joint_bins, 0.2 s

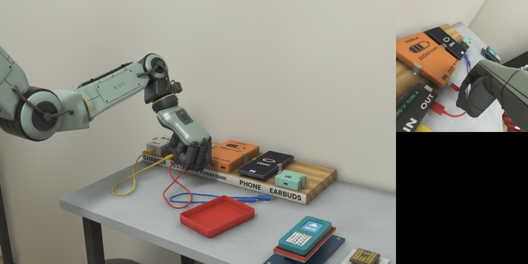R joints -21 29 70 -31 -98 83, 668 120 41, -6 9 -99, 38 -92 -11, 0, tips 22 47 129, 25 62 131, 8 54 76, -13 51 67. Torso joints 688. Base. Camera 80 -916 543, 48 81 -32, 85 -52 -3

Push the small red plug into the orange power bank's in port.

127 130 123 125 130 129 1 128 128 128 128 128 128 128 128 128 128 128 128 128 128 128 128
